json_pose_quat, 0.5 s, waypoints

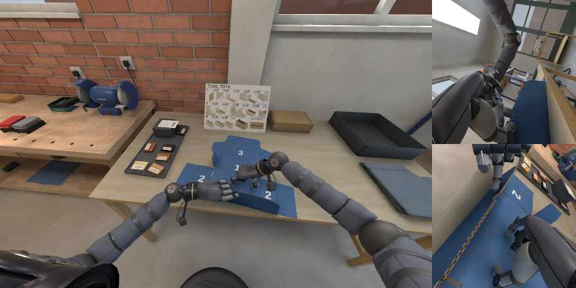R 511 -37 9, 1 0 -100, 7 100 0, 40, tips 14 9 116, 16 85 117, 6 43 74, -10 40 66, -22 39 60. L 420 13 86, 52 -71 -47, 31 67 -67, 40, tips 13 -8 116, 15 -84 117, 6 -43 74, -10 -40 66, -21 -39 60. Base. Head 11 43. Camera 127 17 617, 72 14 -68, 20 -98 0
{"right": {"position": [0.511, -0.037, 0.009], "rotation": [0.007, 0.034, 0.999, 0.001], "gripper": 0.040, "thumb": [0.014, 0.009, 0.116], "index": [0.016, 0.085, 0.117], "middle": [0.006, 0.043, 0.074], "ring": [-0.010, 0.040, 0.066], "little": [-0.022, 0.039, 0.060]}, "left": {"position": [0.420, 0.013, 0.086], "rotation": [0.318, 0.032, 0.858, -0.402], "gripper": 0.040, "thumb": [0.013, -0.008, 0.116], "index": [0.015, -0.084, 0.117], "middle": [0.006, -0.043, 0.074], "ring": [-0.010, -0.040, 0.066], "little": [-0.021, -0.039, 0.060]}, "base": [0.000, 0.000, 0.000], "head": [0.200, 0.751]}

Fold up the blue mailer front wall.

{"right": {"position": [0.511, -0.038, -0.004], "rotation": [0.001, 0.030, 1.000, 0.002], "gripper": 0.037, "thumb": [0.013, 0.013, 0.117], "index": [0.016, 0.084, 0.117], "middle": [0.006, 0.044, 0.074], "little": [-0.021, 0.039, 0.060]}, "left": {"position": [0.385, 0.034, 0.076], "rotation": [0.284, 0.005, 0.868, -0.408], "thumb": [0.015, -0.008, 0.116], "index": [0.015, -0.084, 0.116], "ring": [-0.010, -0.040, 0.067], "little": [-0.021, -0.040, 0.060]}}
